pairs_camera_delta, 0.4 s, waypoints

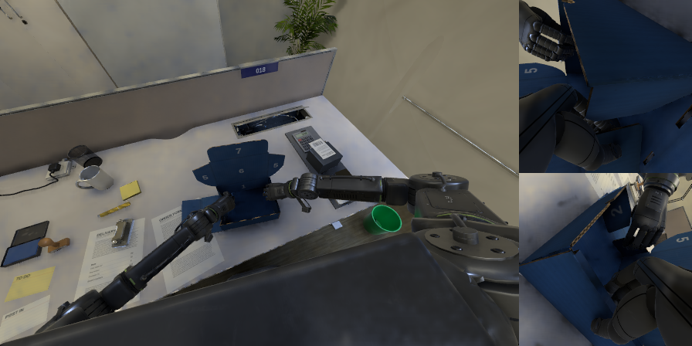R 57 97 728, -6 17 98, -99 11 -8, 13, tips 9 26 104, 18 51 104, 3 52 104, -11 53 102, -23 55 92. L -142 118 728, -26 -16 95, -93 30 -20, 7, tips 11 -26 104, 18 -45 106, 3 -46 104, -10 -42 101, -23 -44 91. Base. Camera 1459, 0 -55 -83

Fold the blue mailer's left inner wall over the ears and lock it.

R: position x=-57 y=-11 z=-47 rotation rx=-10.9 ry=+6.2 rz=+10.0 grip=+37 thumb thumb_x=+3 thumb_y=-19 thumb_z=+0 index index_x=+0 index_y=+20 index_z=+1 middle middle_x=+0 middle_y=+18 middle_z=+1 ring ring_x=+0 ring_y=+18 ring_z=+0 little little_x=-1 little_y=+18 little_z=+0 | L: position x=-12 y=-24 z=-68 rotation rx=-8.0 ry=+7.5 rz=-5.1 grip=+44 thumb thumb_x=+1 thumb_y=+19 thumb_z=+0 index index_x=-1 index_y=-25 index_z=-1 middle middle_x=+0 middle_y=-24 middle_z=+1 ring ring_x=+0 ring_y=-28 ring_z=+1 little little_x=+0 little_y=-26 little_z=+1
